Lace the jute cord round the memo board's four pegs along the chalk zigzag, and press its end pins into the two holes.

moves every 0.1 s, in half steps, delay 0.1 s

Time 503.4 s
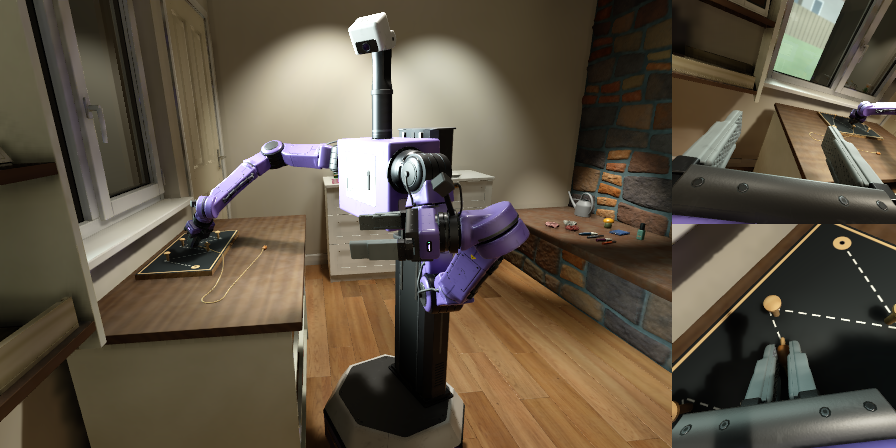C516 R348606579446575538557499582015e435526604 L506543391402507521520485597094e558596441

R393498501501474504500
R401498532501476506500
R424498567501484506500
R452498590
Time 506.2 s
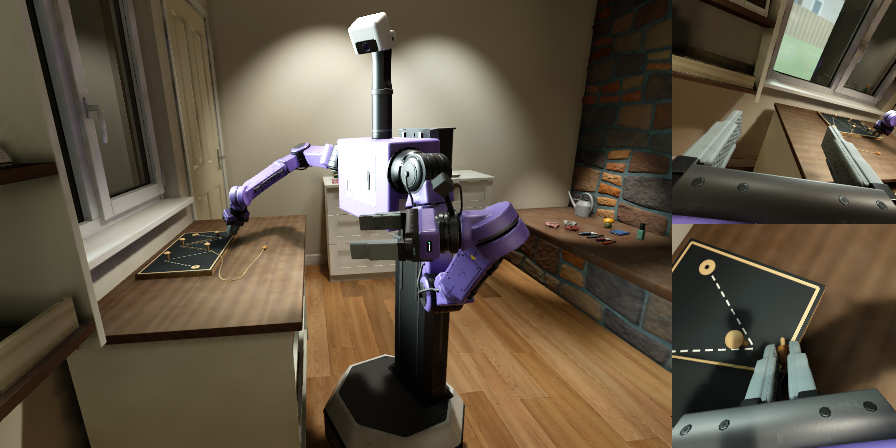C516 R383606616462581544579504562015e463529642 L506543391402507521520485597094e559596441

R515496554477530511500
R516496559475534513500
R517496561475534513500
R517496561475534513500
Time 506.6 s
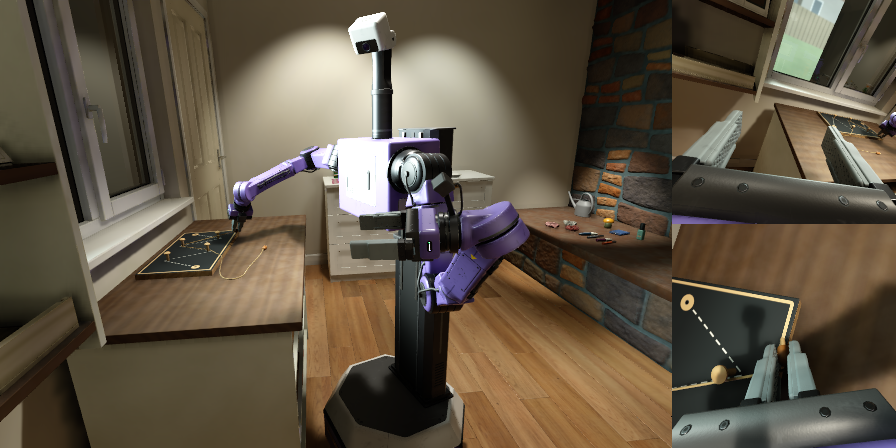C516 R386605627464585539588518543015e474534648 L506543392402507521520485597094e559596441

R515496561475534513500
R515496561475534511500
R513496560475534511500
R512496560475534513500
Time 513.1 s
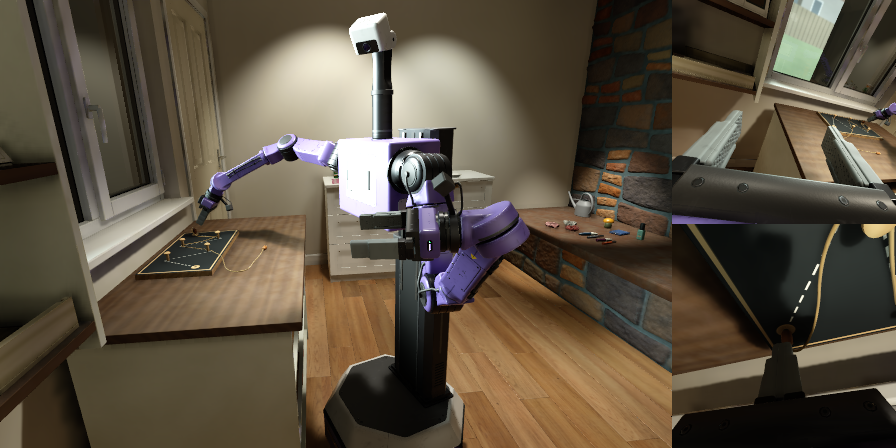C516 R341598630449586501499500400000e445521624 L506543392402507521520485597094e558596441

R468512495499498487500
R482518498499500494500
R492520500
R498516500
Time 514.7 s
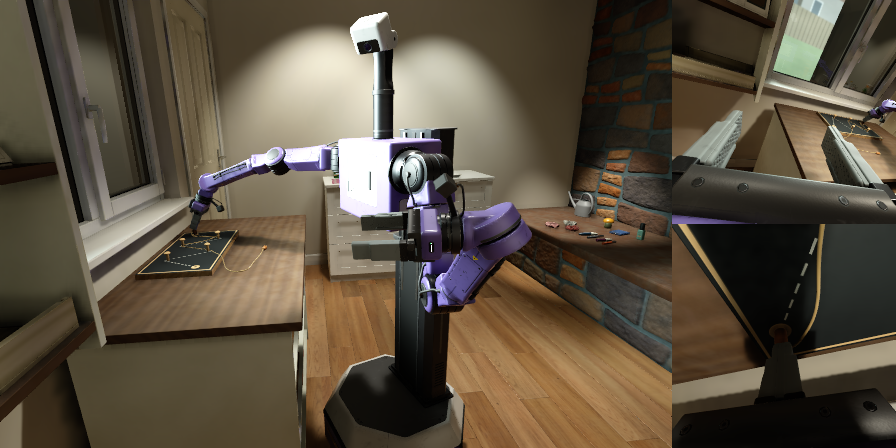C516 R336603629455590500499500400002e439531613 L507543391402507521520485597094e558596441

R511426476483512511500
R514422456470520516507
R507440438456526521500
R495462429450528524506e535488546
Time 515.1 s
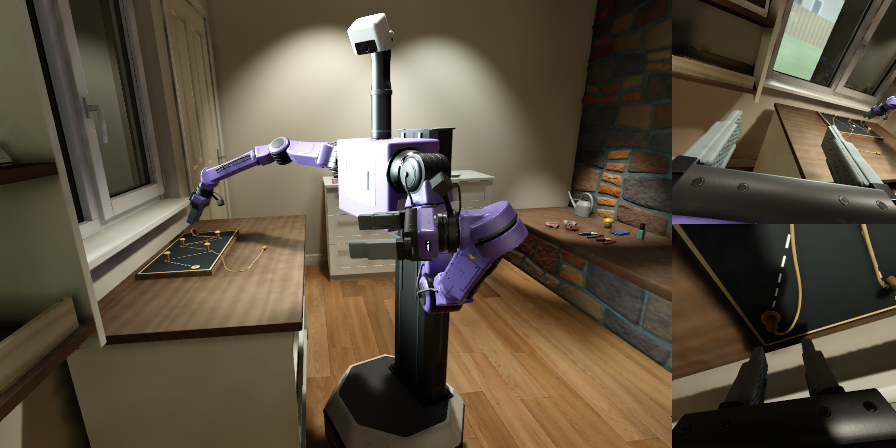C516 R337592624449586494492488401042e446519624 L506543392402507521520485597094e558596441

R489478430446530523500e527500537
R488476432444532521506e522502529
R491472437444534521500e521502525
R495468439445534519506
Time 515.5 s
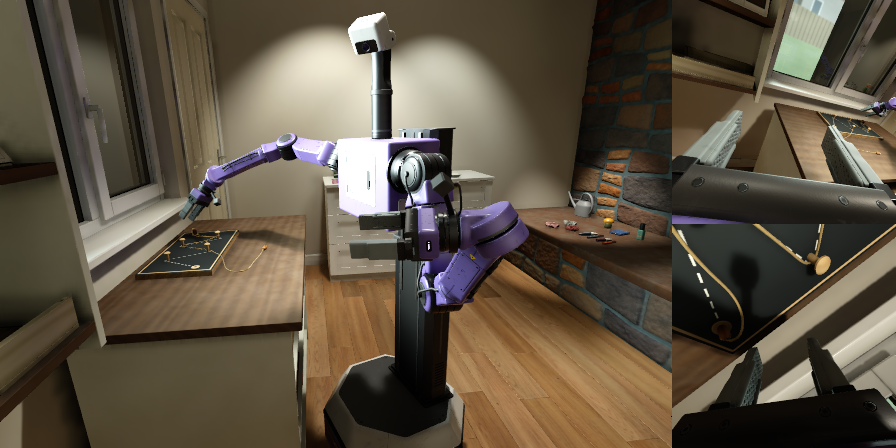C516 R336588613437575480479458412054e450519629 L506543392402507521520485597094e558596441

R498472444443534516500
R497472448444534514507
R500474453442534512500
R502472455443534510506
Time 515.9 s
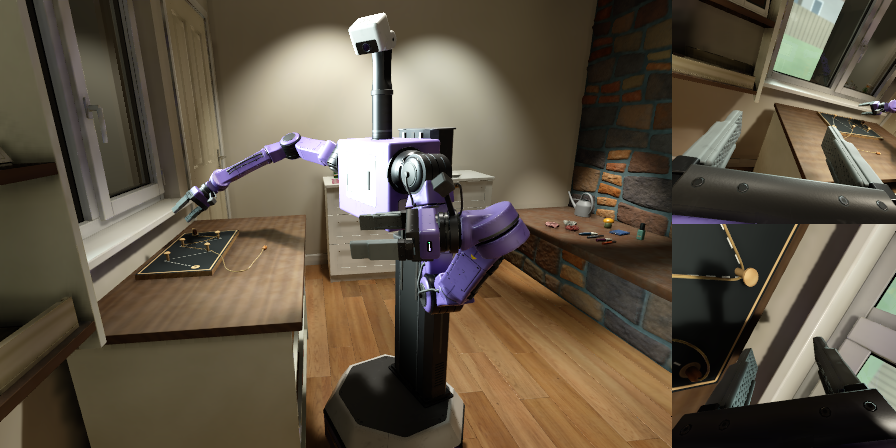C516 R335582601423557472467426442067e453517632 L506543392402507521520485597094e558596441

R505472460443536508500
R506474462443536508505
R509476469443536506500
R510480473443536506500
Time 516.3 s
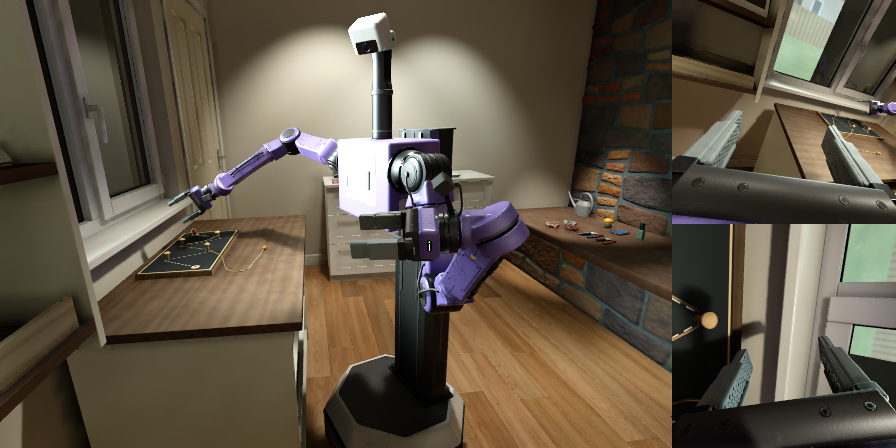C516 R335577594413542472463409480078e453512630 L506543391402507521520485597094e558596441

R511482476444536504500
R515484479444536504500
R516486481444538502500
R520490484445538500503
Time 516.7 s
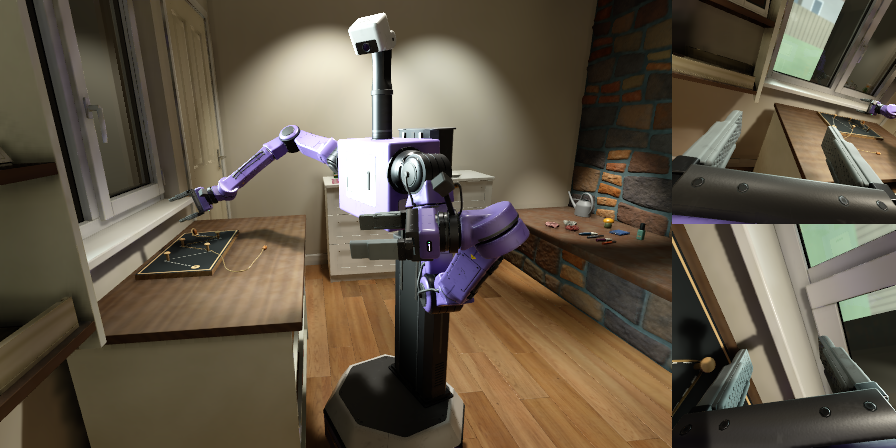C516 R338574589407530480466409522078e453511630 L506543392402507521520485597094e558596441

R521496486445538500500
R525500489447538499500
R526502491447540499500
R530504492447542499500
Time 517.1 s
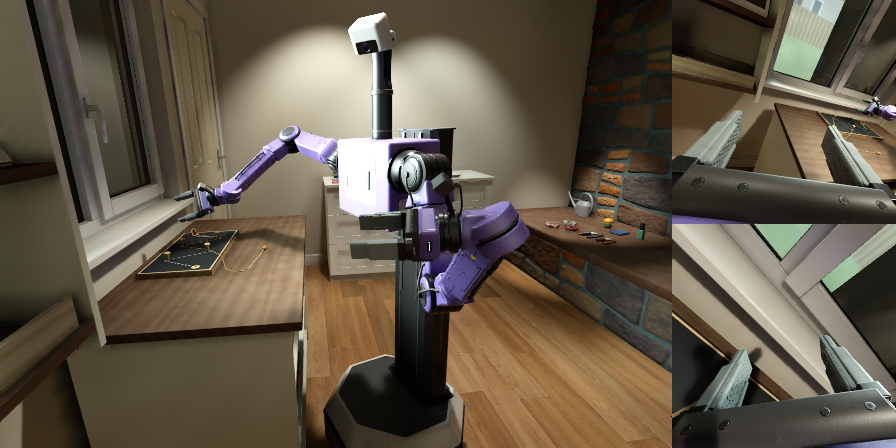C516 R342573587404526494475423559081e452512630 L506543392402507521520485597094e558596441

R534508493447542499500
R536512494447544497500
R540516496450544495500
R544520497452546496500
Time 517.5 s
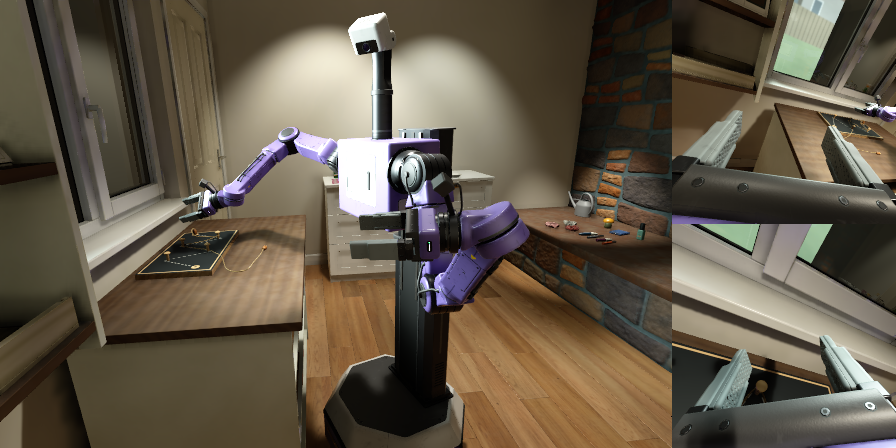C516 R348574586405528511494448585081e451513628 L506543392402507521520485597094e558596441

R550524497454548496500
R554526497454550496500
R558528496456550495500
R562530497458552495500
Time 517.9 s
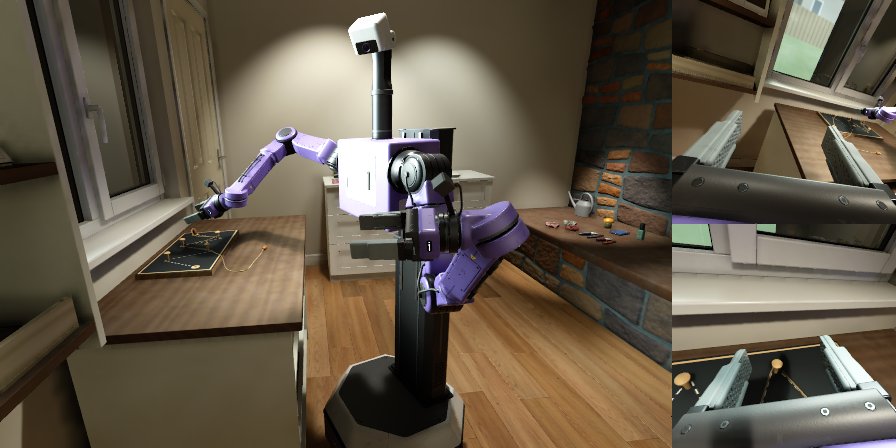C516 R356578585410535527517472594081e449512626 L506543392402507521520485597094e558596441

R568532496460554493500
R573532493462556494500
R581532493465558492500
R585530494469560491500
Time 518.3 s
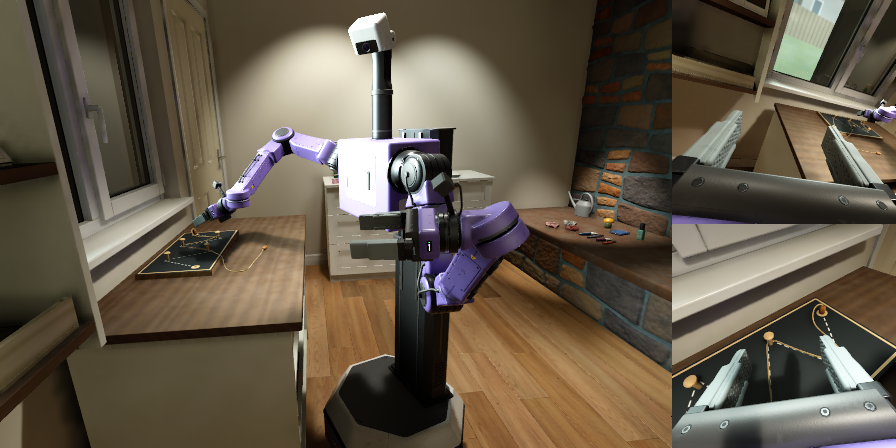C516 R368584585424547544548495588081e446512621 L506543392402507521520485597094e558596441

R592528493473562492500
R596526490477562491500
R603524490481564492500
R607520488486566491500
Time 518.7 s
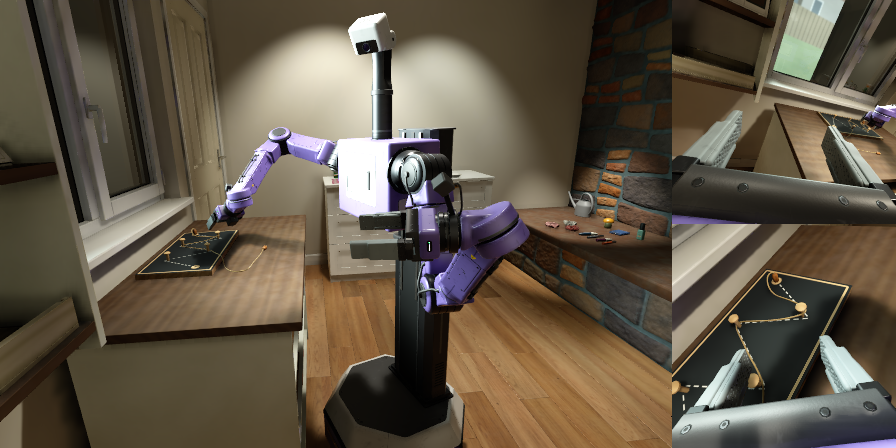C516 R387589583449561561580507560081e442512615 L506543392402507521520485597094e558596441

R613516488490568492500
R616514484496568491500
R616514484500566492500
R610512485504560491500
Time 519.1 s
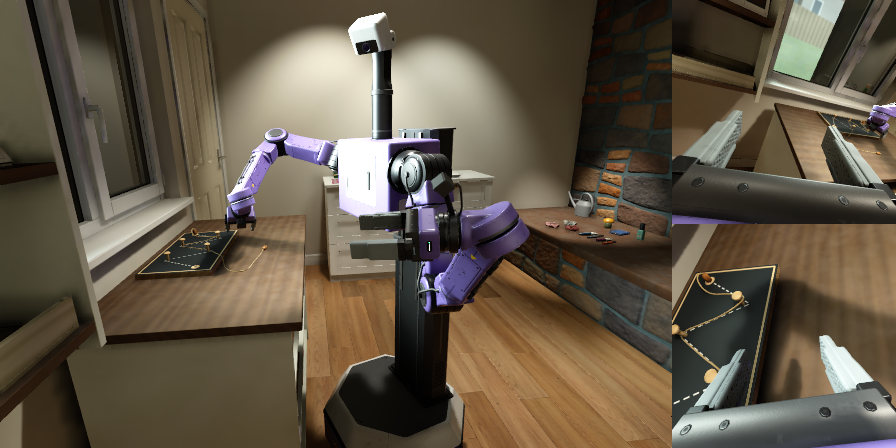C516 R407592580481567572598505521081e439514609 L506543392402507521520485597094e558596441

R591510487506550491500
R566506490506536493500
R536504496503522497500
R515502499
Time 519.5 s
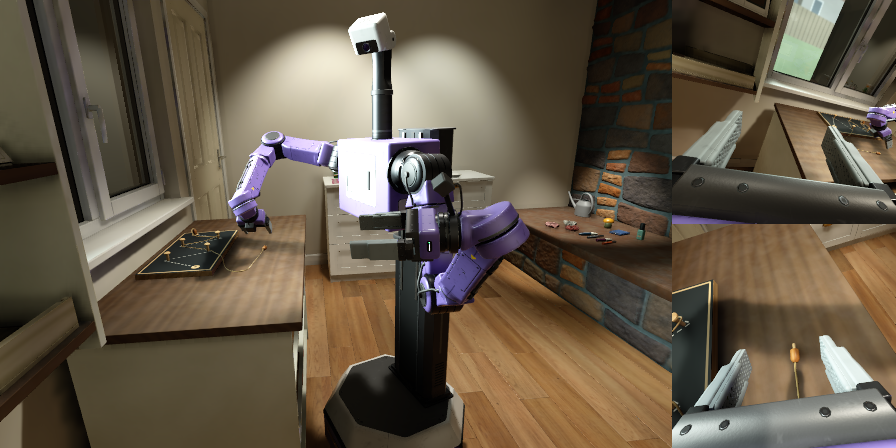C516 R423594578506564576600500492081e437516606 L506543391402507521520485597094e558596441

hold
hold
R499512506500500500460
R499526514500500500460
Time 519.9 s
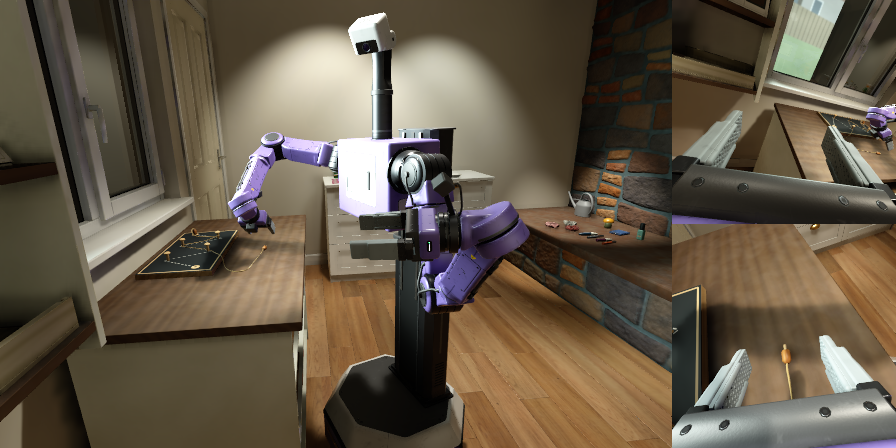C516 R424595578508564576599500490072e437517607 L506543391402507521520485597094e558596441

R499548524500502500465
R497560532
R498566528
R500560518
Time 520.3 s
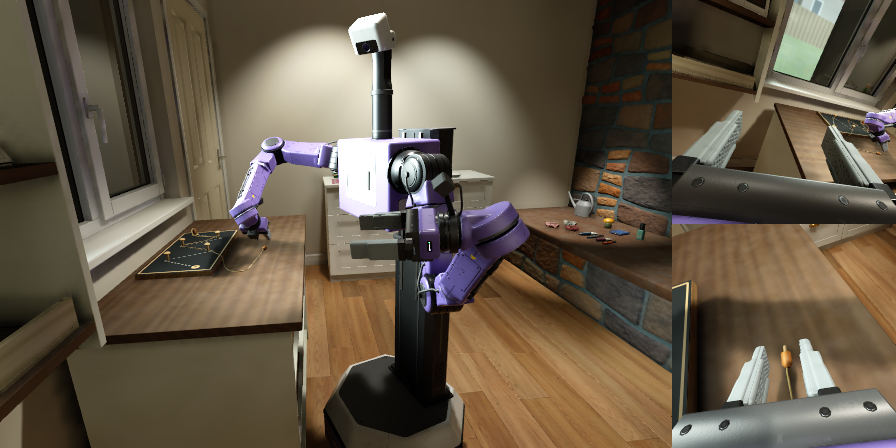C516 R423604583509564576599500489037e437523609 L506543392402507521520485597094e558596441

R500548508500500500500
R500538502
R500526500
R500516500
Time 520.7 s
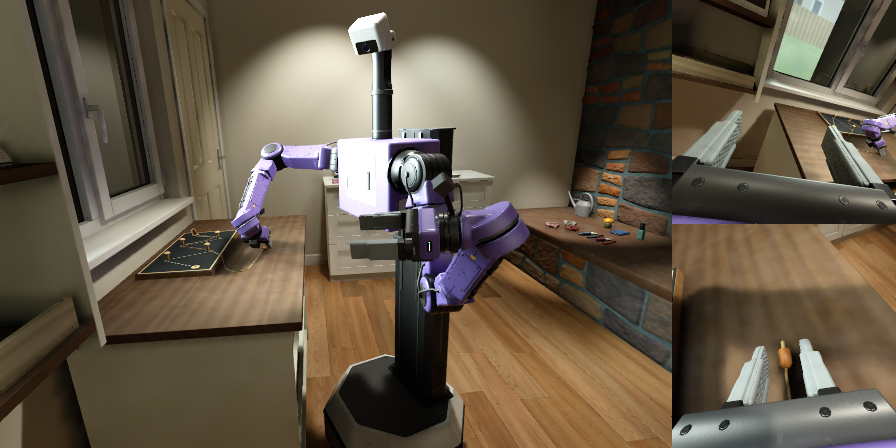C516 R424612584509564576599500489037e436528608 L506543391402507521520485597094e558596441

hold
hold
R500502500500500500463
hold
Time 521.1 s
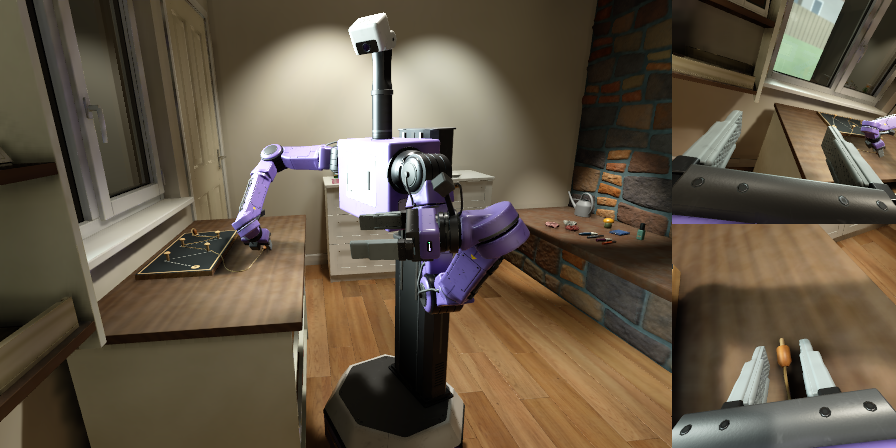C516 R424613584509564576599500489037e436528608 L506543392402507521520485597094e558596441

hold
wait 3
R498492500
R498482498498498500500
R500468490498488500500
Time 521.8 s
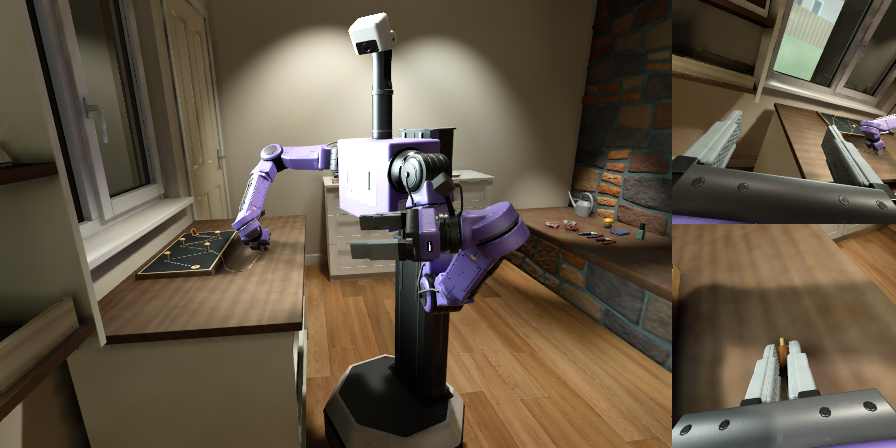C516 R423612584509564576599500489015e436527608 L506543391402507521520485597094e558596441

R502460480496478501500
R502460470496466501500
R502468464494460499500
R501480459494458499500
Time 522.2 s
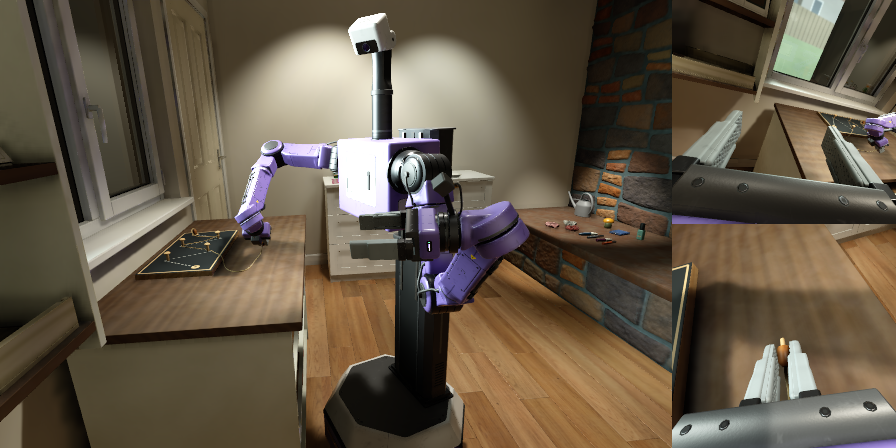C516 R424606580497566575600500504016e437522607 L506543392402507521520485597094e558596441

R501486457494458499500
R501492457494458499500
R501494457492456498500
R501496457493456496500
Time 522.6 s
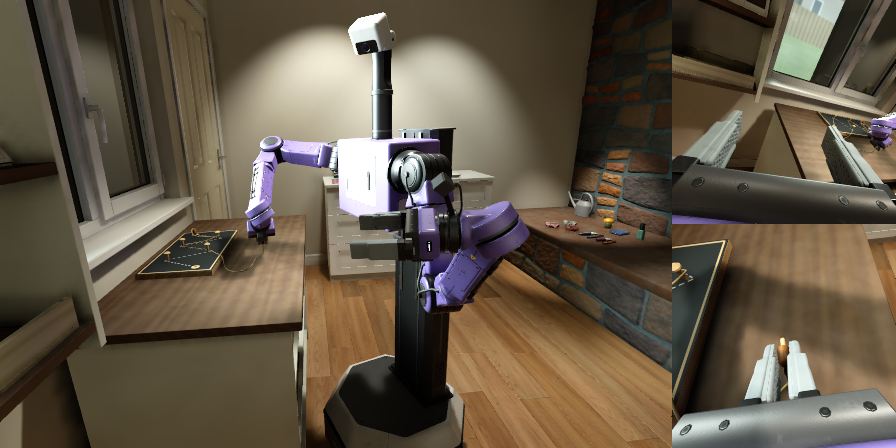C516 R424603572478569569595500530015e436519604 L506543391402507521520485597094e558596441

R501496457493456496500
R502498455493458496500
R502500453493458496500
R502500453493458496500
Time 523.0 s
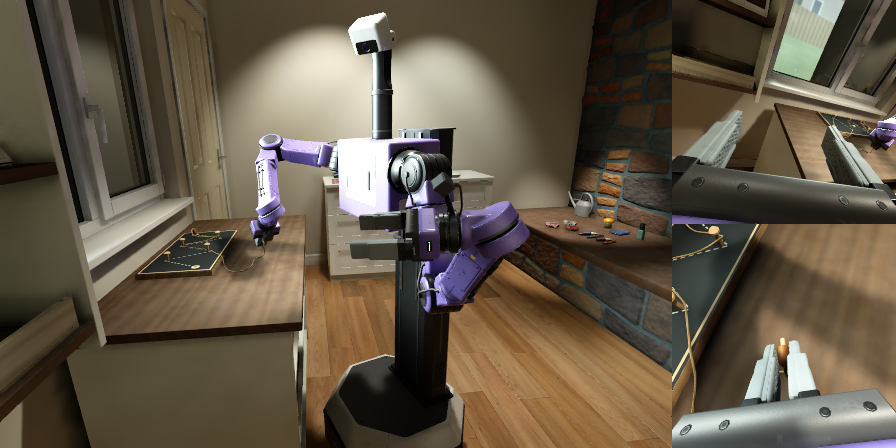C516 R424602564462573558584500555015e436518603 L506543392402507521520485597094e558596441

R502500451495456495500
R503500449495456495500
R501502447495456493500
R502502443493458492500
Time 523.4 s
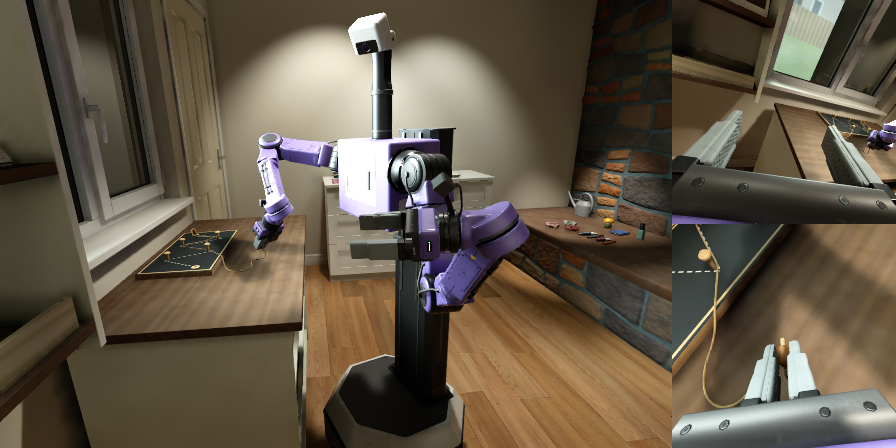C516 R424603555451576543566500576015e435517601 L506543392402507521520485597094e558596441

R503502439493458492500
R504500433493458492500
R506500428494458490500
R504498415496458489500
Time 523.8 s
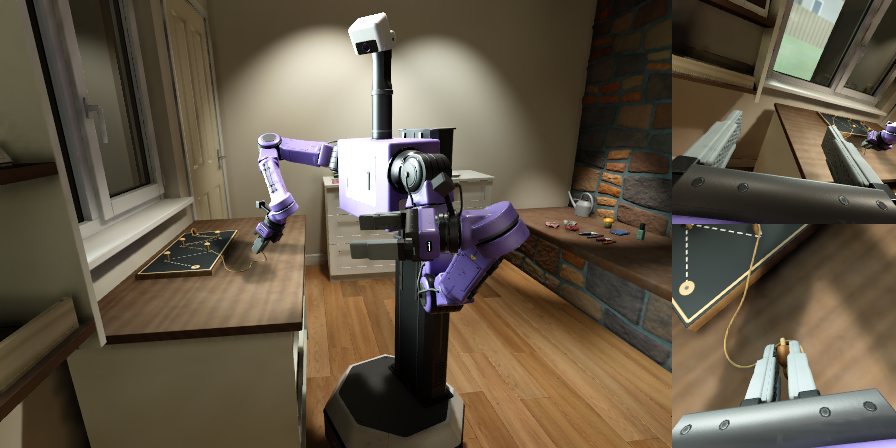C516 R425603544445579526543500590015e435517599 L506543392402507521520485597094e558596441

R499498403496458489500
R475498400496462489500
R444498408496468491500
R410500444498474498500
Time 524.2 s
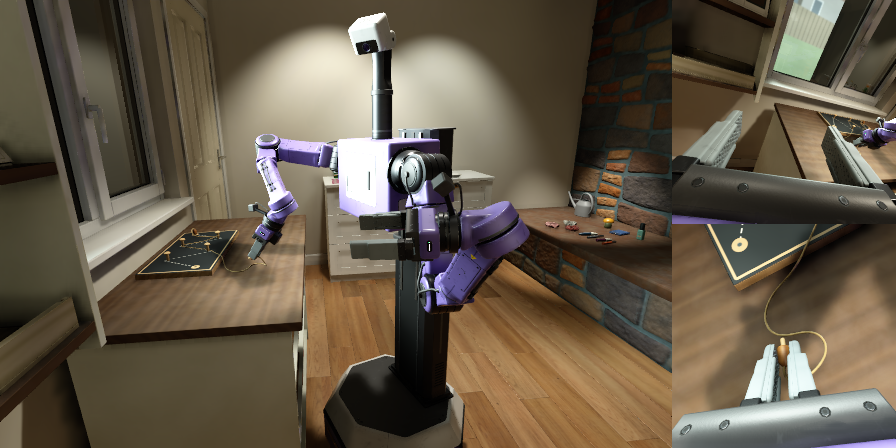C516 R424603529446583513522499598015e433518593 L506543391402507521520485597094e558596441

R389500482499478504500
R382502525499478506500
R386502553498476508500
R391504568498474508500
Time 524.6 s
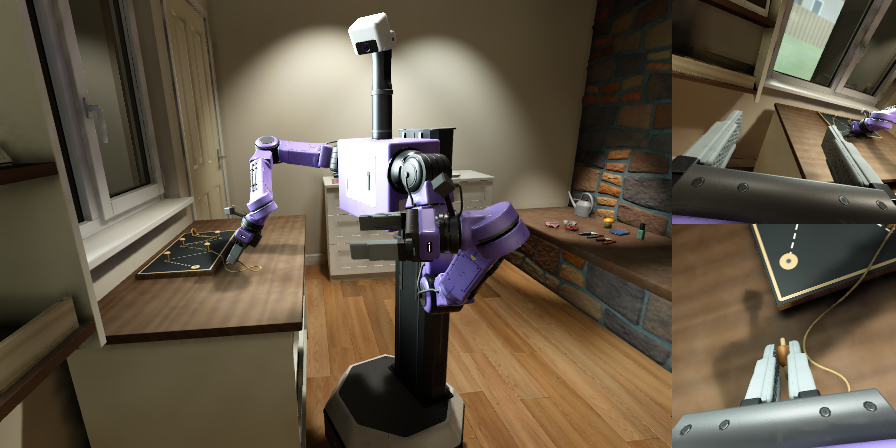C516 R404603524444583503505500600015e434520600 L506543391402507521520485597094e558596441

R394504571498472508500
R397508570501472506500
R399510568501474506500
R406510564499478506500
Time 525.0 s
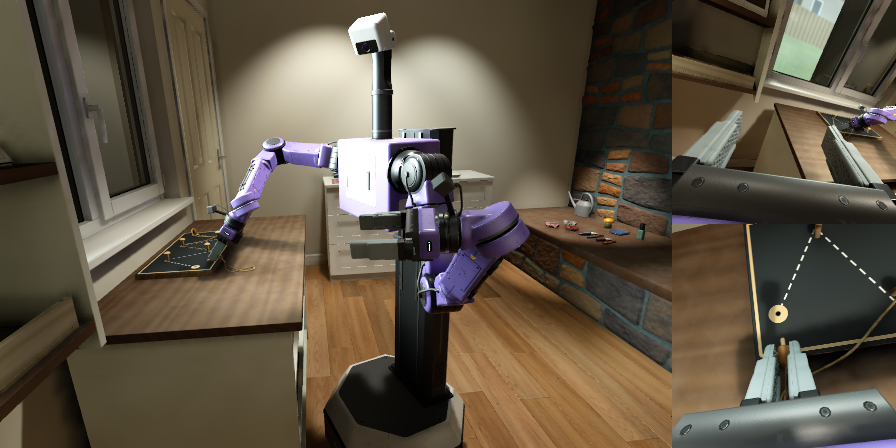C516 R385604536441581492487500599015e439523614 L506543392402507521520485597094e558596441

R420508556499484506500
R442506541499490504500
R461504526499494504500
R481502512
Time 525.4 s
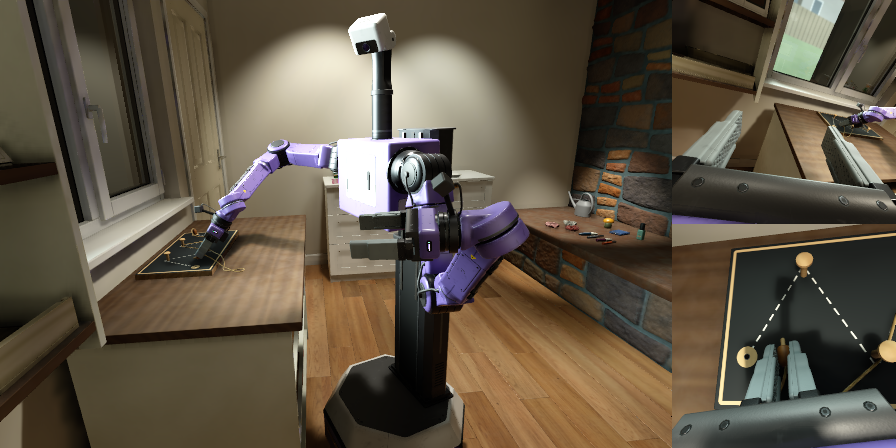C516 R371605546440579486478500597015e442524618 L506543392402507521520485597094e558596441

R493500505
hold
hold
R489500506
R474500515500502500500
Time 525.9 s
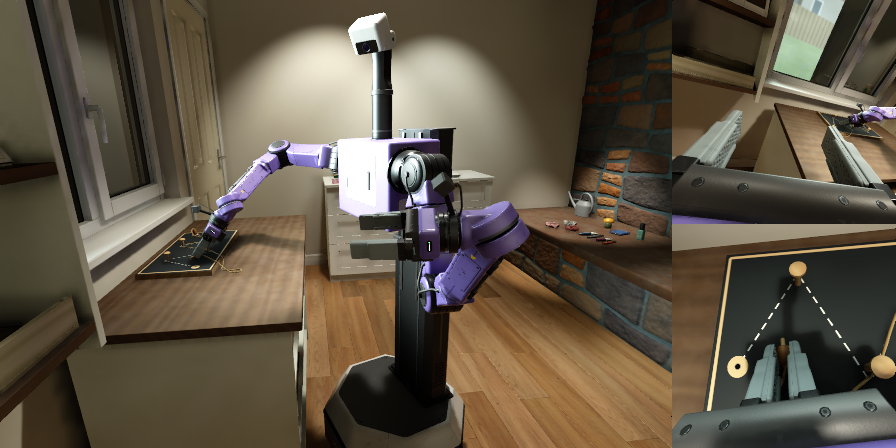C516 R370606547440578486477500597015e442525619 L506543392402507521520485597094e558596441

R452502531
R435504543
R419504554500500502500
R412502557499500504500
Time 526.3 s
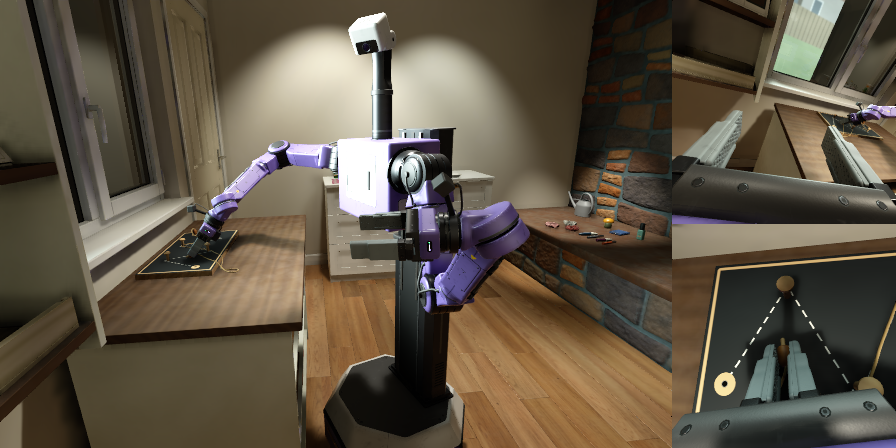C516 R361606553440579486478500597015e441525618 L506543391402507521520485597094e558596441

R407500553499498506500
R405498543499496506500
R402498518499492506500
R402498489498488508500
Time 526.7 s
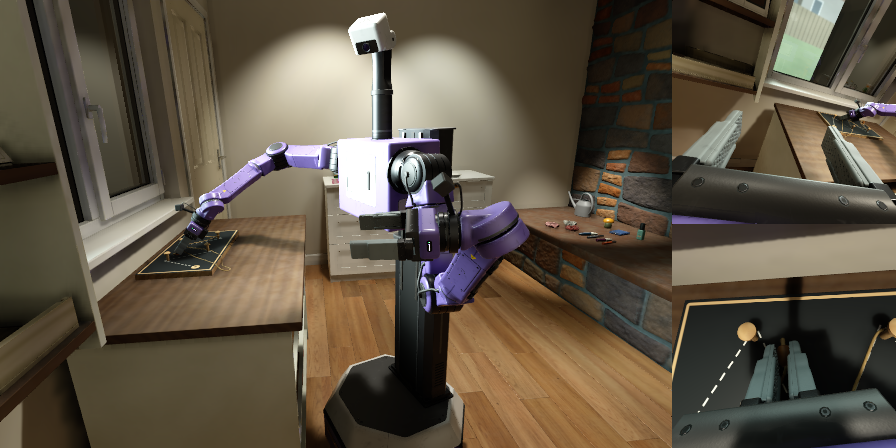C516 R344606562438577485476500597015e438528613 L506543392402507521520485597094e558596441

R414498453498482508500
R432498426498478510500
R461498414498476508500
R485498417496478507500
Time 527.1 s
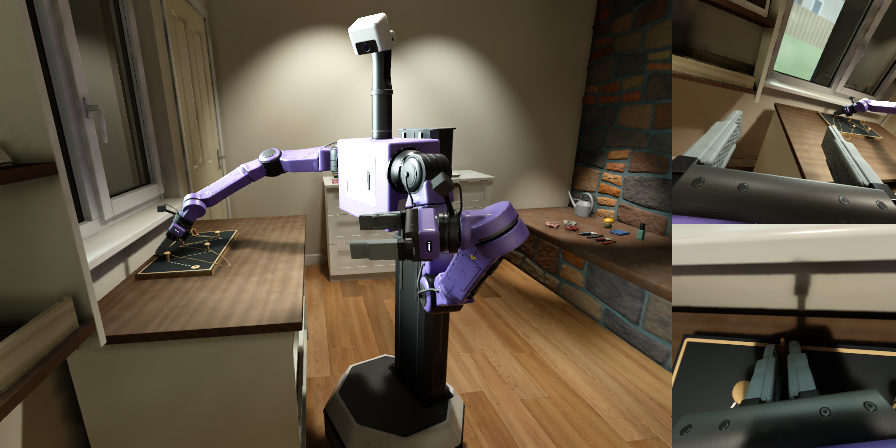C516 R329606553437574477465500594015e434534598 L506543391402507521520485597094e558596441

R501498437497482503500
R507498459497488503500
R507500479
hold
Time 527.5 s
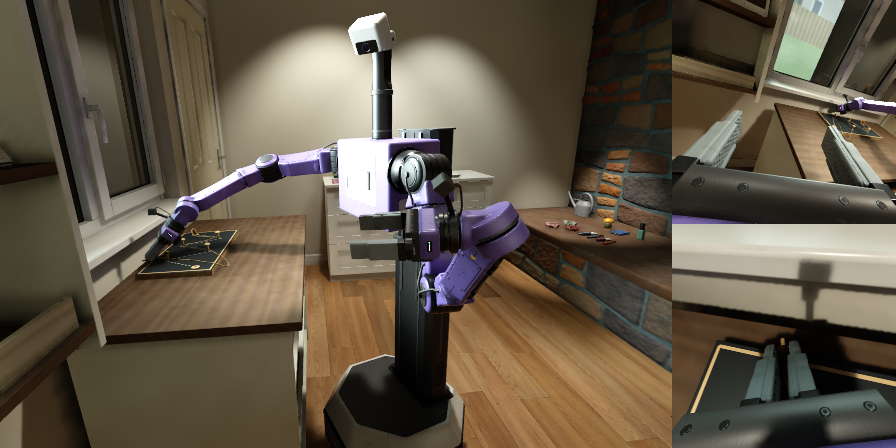C516 R329606543437572469456500590015e433536595 L506543391402507521520485597094e558596441

hold
hold
R504498493504496501500
R510498484508492502500
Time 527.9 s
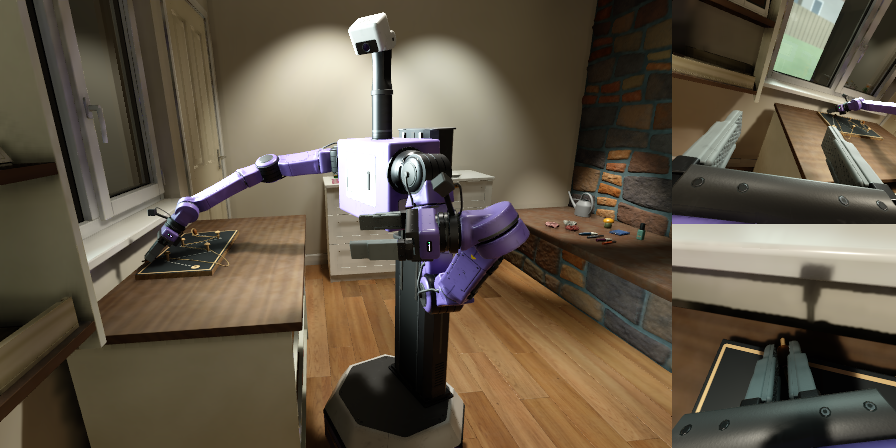C516 R329606542437571469455500589015e433536595 L506543392402507521520485597094e558596441

R517498467516482503500
R526498455521476505500
R531498443525470507500
R534496438527468508500
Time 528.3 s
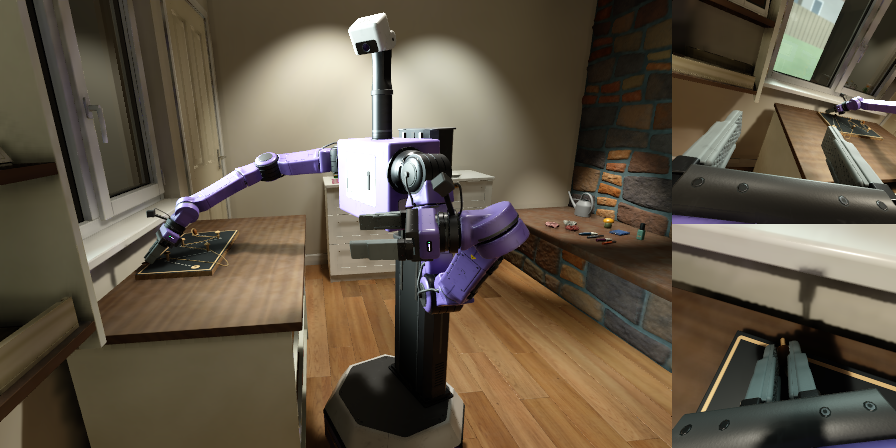C516 R333605534439573469444488582015e432534593 L506543392402507521520485597094e558596441

R534498436529466508500
R534496438529466508500
R534498438529466508500
R534496440529468508500
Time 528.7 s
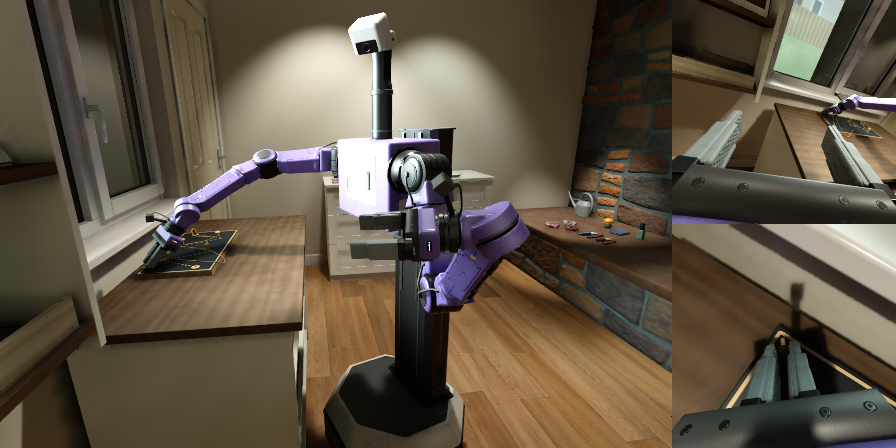C516 R339605523442576470429471565015e432531587 L506543391402507521520485597094e558596441

R534498438529468508500
R534498438529468508500
R534496438529466508500
R534496440527466508500
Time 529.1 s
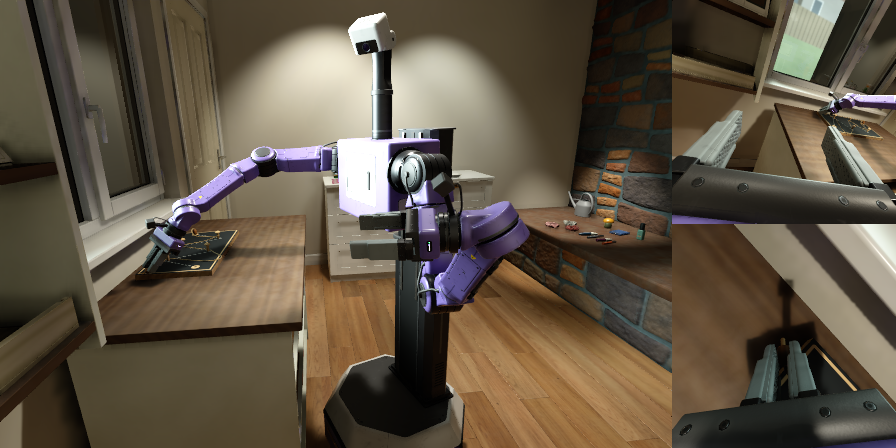C516 R345605512444578472420457542015e432528580 L506543391402507521520485597094e558596441

R534496440527466508500
R534498440529468508500
R534498440529468508500
R534496438529468508500
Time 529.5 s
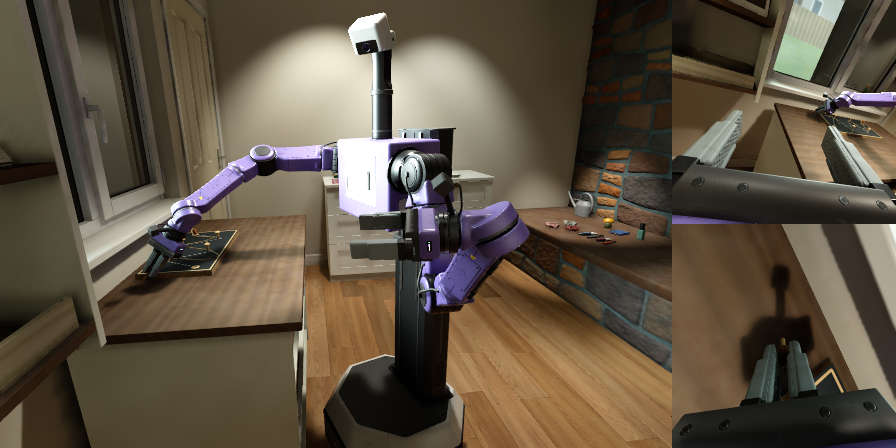C516 R350604502445580474416449520015e432527574 L506543392402507521520485597094e558596441

R534496440529466508500
R534496440529466508500
R533496442527466508500
R534498440527468508500
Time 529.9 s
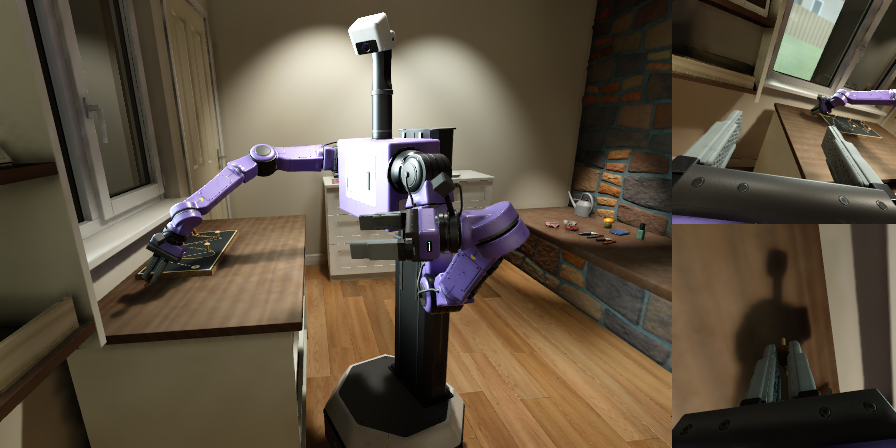C516 R357604490446581478419443489015e434526563 L506543392402507521520485597094e558596441

R534498440529468508500
R537498443529468508500
R544496450529466508500
R549496462529466508500
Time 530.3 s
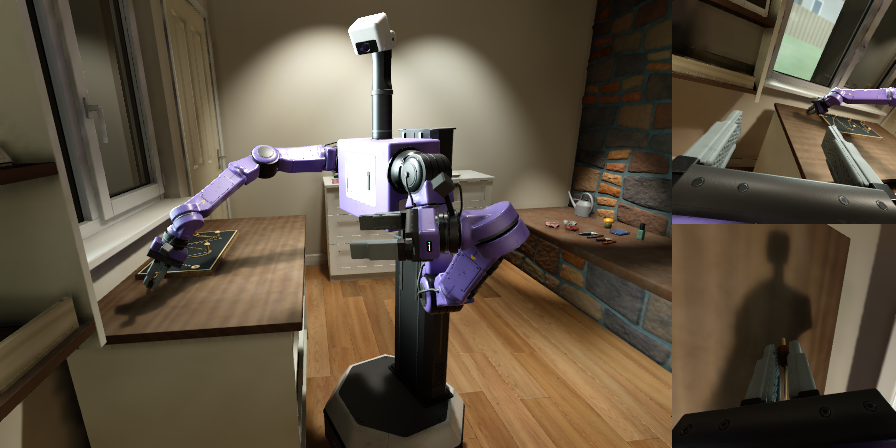C516 R364603479446582482427444462015e437526553 L506543391402507521520485597094e558596441

R558496480529466508500
R562496499527468508500
R559498521527468508500
R549498539529468506500
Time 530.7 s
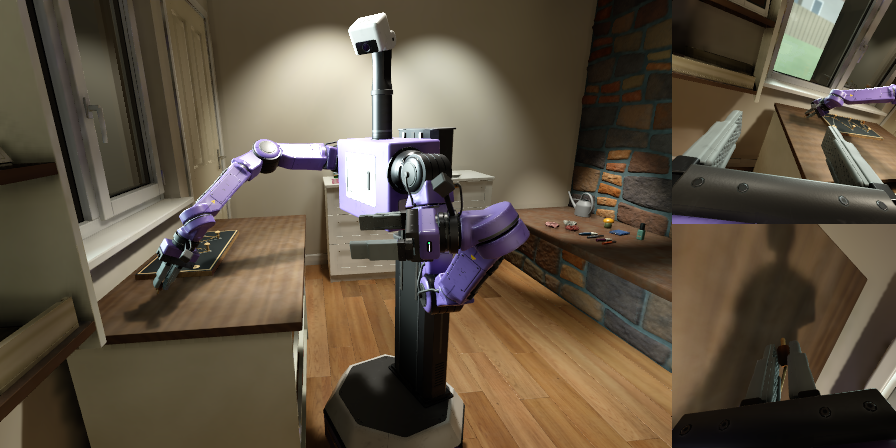C516 R374603478445582485440449439015e438519553 L506543391402507521520485597094e558596441

R533498554529468506500
R519498563529468506500
R505500569529466506500
R499500571529466508500
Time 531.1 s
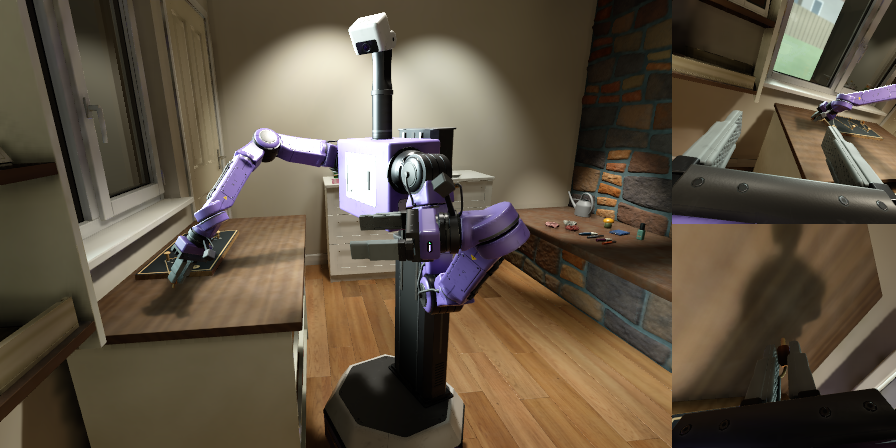C516 R379602488444582488457459419015e438511559 L506543391402507521520485597094e558596441

R494502572529468508500
R494500572529468508500
R493500570529468508500
R493500570529468508500
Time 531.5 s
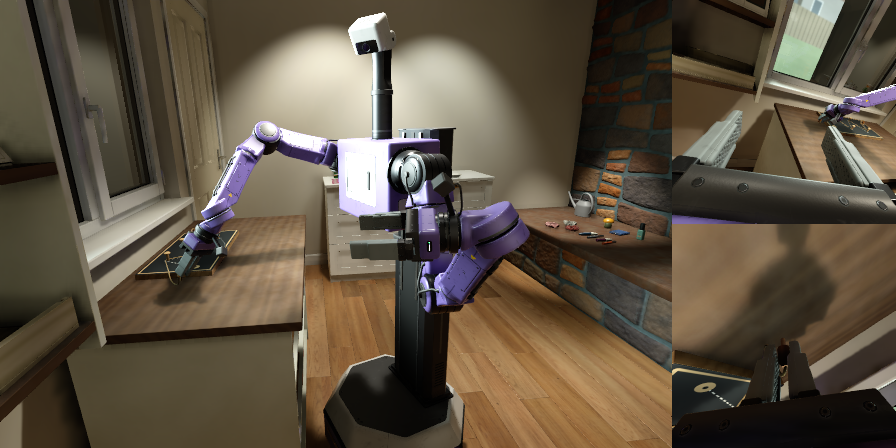C516 R378602501442581491478474406015e438505565 L506543391402507521520485597094e558596441

R493500570529468506500
R493500570529468506500
R494500574529468508500
R493500578527468508500
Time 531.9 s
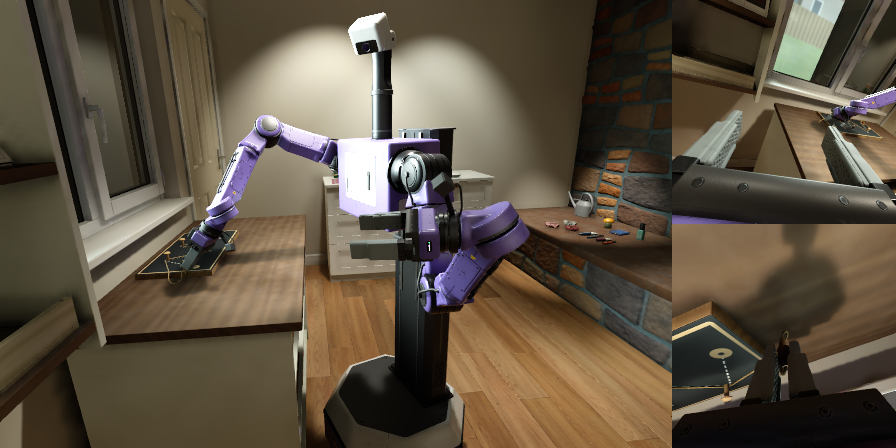C516 R377602514440579493499491400015e438500571 L506543391402507521520485597094e558596441

R494500585521476507500
R491500586512486503500
R495500571
R495500550502500500500
